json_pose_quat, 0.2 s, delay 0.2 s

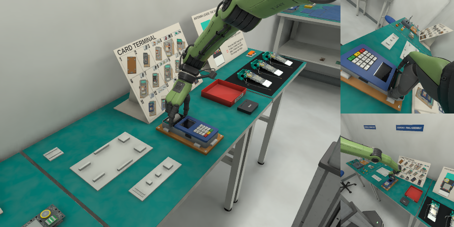R -49 -597 870, -1 -2 -100, 100 9 -1, 50, tips 15 2 124, 14 91 125, 6 44 74, -10 40 66. Base. Camera 550 -73 1443, -60 -56 -57, -69 73 0
{"arm": {"position": [-0.049, -0.597, 0.870], "rotation": [0.005, 0.674, 0.738, -0.010], "gripper": 0.050, "thumb": [0.015, 0.002, 0.124], "index": [0.014, 0.091, 0.125], "middle": [0.006, 0.044, 0.074], "ring": [-0.010, 0.040, 0.066]}, "base": [0.000, 0.000, 0.000]}

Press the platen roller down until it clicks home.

{"arm": {"position": [-0.049, -0.597, 0.884], "index": [0.015, 0.091, 0.125], "ring": [-0.010, 0.040, 0.065]}}
